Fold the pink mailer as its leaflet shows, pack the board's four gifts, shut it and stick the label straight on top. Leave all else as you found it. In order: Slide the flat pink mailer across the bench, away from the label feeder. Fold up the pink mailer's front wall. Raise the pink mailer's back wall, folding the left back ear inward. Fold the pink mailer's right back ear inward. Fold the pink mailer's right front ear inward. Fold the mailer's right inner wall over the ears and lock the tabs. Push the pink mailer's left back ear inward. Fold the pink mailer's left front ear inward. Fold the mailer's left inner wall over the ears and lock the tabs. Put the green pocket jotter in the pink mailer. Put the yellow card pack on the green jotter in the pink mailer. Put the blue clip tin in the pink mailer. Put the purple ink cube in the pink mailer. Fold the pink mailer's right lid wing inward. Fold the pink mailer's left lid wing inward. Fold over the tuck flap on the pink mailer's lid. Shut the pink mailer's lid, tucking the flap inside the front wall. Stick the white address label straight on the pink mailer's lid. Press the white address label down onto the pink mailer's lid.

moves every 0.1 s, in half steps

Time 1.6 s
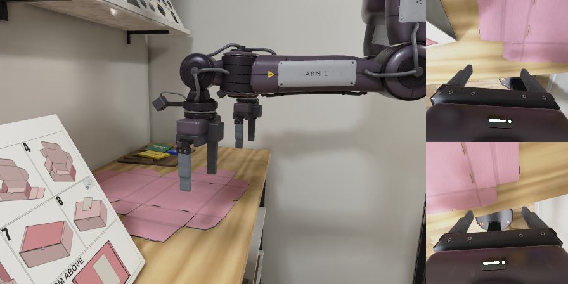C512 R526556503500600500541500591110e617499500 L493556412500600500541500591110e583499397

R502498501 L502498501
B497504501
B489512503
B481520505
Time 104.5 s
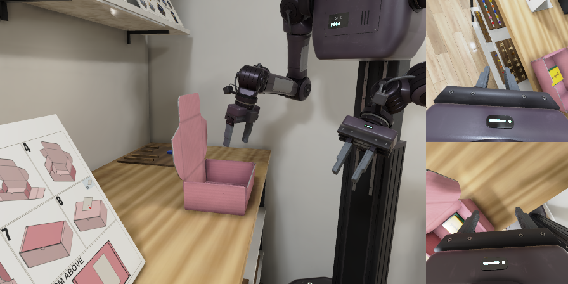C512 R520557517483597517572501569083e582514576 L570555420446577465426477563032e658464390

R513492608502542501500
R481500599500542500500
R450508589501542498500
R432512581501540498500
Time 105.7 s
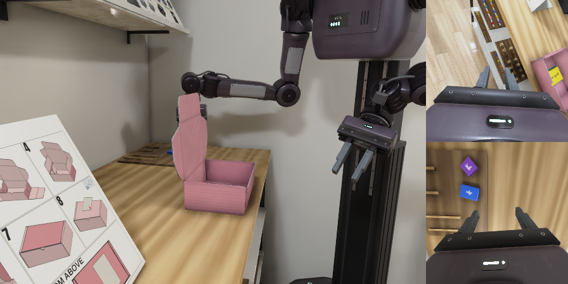C512 R479564570504597524599499486083e569518565 L570555420447577465426478563032e658464390

R419510571501536503500
R419510571501538503500
R426510566502534501500
R453504538500520500500
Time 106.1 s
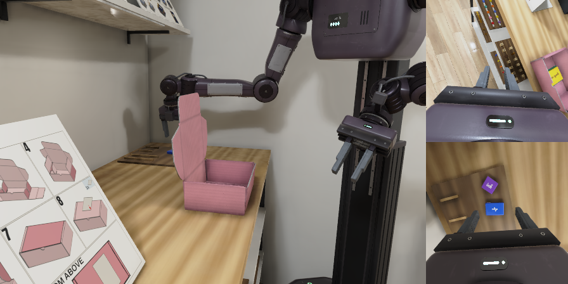C512 R463566584510597523592499461083e550514566 L570555420447577465426478563032e658464390

R484498512
R500496500501500503500
R503496499501500503500
R501502498
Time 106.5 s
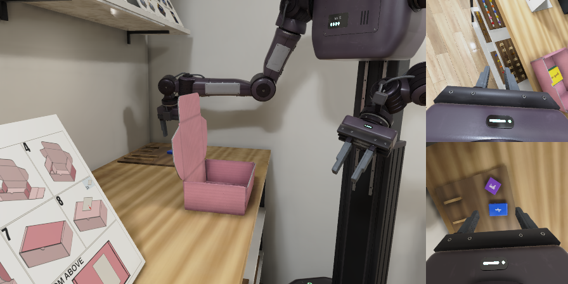C512 R462566585510597522591500460083e547513567 L570555420447577465426478563032e658464390

R499524497500504500500
R500548496500506500500
R502558497500504500500
R503556499
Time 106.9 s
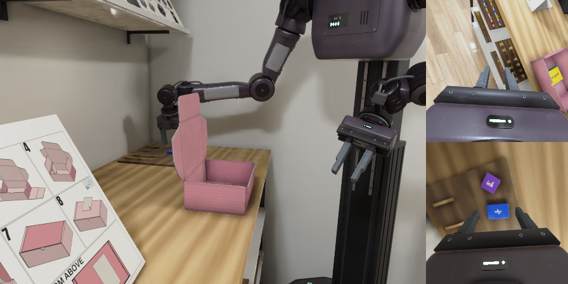C512 R462577584511597522590500457083e546513566 L570555420447577465426478563032e658464390

R503542499
R503528499
R502514501
hold
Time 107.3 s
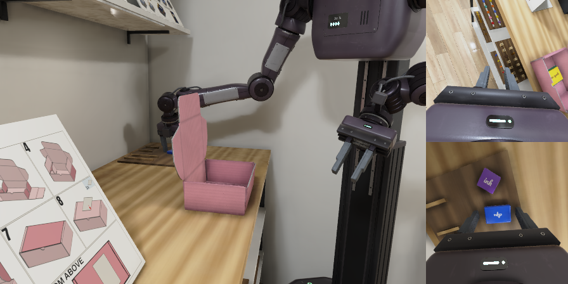C512 R462583584511597522590500457083e545513565 L570555420447577465426478563032e658464390

hold
R503498499500500500460
R504498500500500500460
R503498499500500500460
hold
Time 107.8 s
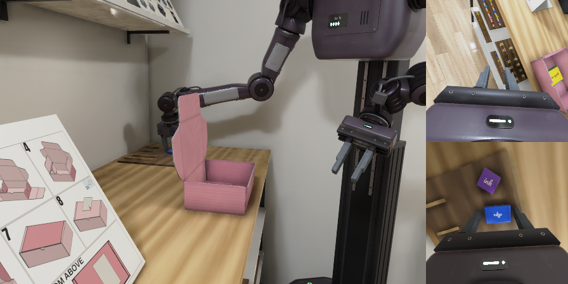C512 R462583584511597522590500457066e545513565 L570555420447577465426478563032e658464390

R502498501500500500460
R502498501500500500460
R502498501499500502490
R503498499499500502490
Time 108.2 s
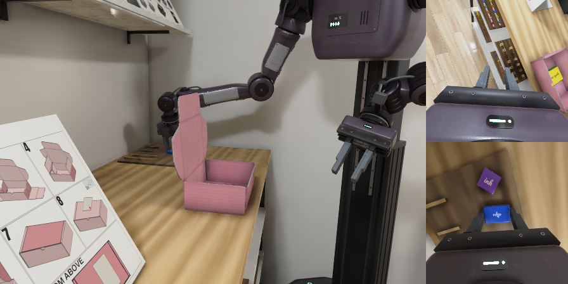C512 R462583584510597522590500457057e545513565 L570555420447577465426478563032e658464390

R503498499500500500490
hold
R502498501
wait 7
R504498497
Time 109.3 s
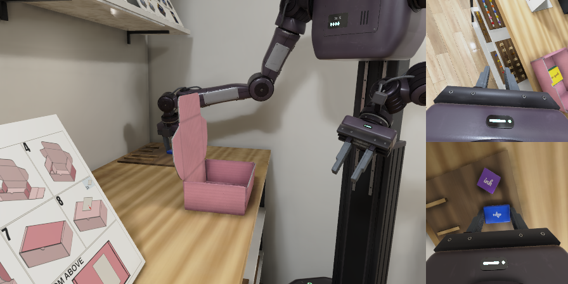C512 R462583584511597522590500457057e545513565 L570555420447577465426478563032e658464390

hold
hold
hold
R503452499
R507410495500498500500
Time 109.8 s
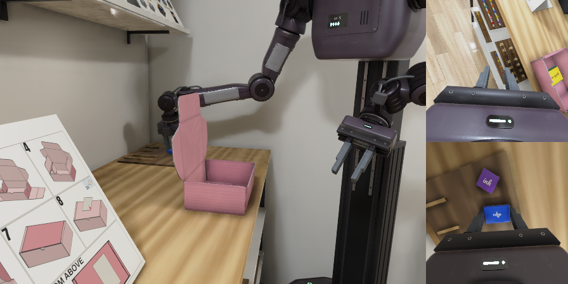C512 R462579584510597522590500457057e546513565 L570555420447577465426478563032e658464390

R529412477500488500500
R555438455500476500500
R572462437501466498500e576520492
R578478431501464498500
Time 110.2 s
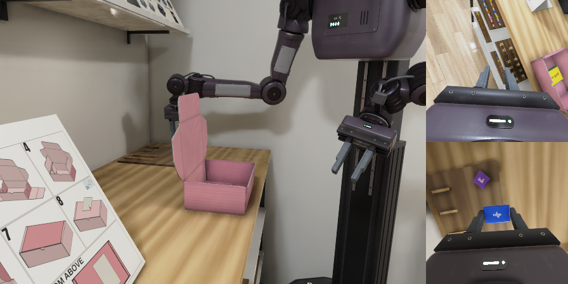C512 R472565575506597523596501472057e559517565 L570555420447577465426478563032e658464390

R580486430500464500500
R580488430498462499500
R580488430499462497500
R581488429501462498500
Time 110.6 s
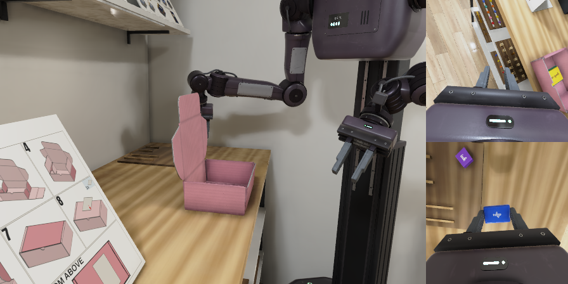C512 R489562560500597525600501500057e577517566 L570555420447577465426478563032e657464390

R583486430500462500500
R582486431498460499500e561484518
R580488430498462499500e549482523
R578488429498462499500
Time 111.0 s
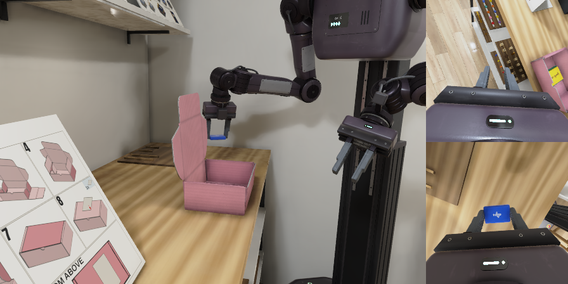C512 R506559544492597524596501528057e590514572 L570555420447577465426478563032e657464390

R578488429499460497500
R573488426499460497500
R547490416498460499500
R513494407500458500500
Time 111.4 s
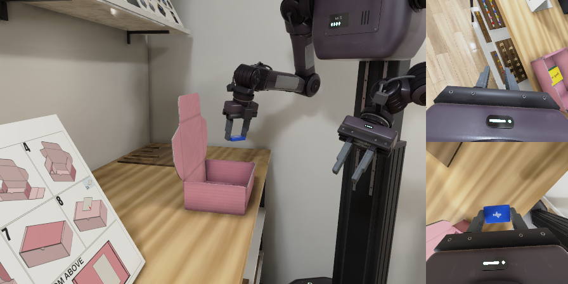C512 R520556528486597520583500556057e590510581 L571555420446577465426477563032e658464390

R483500399500458500500
R463502399498460499500
R455500399498460499500
R457500400498460499500e442524419
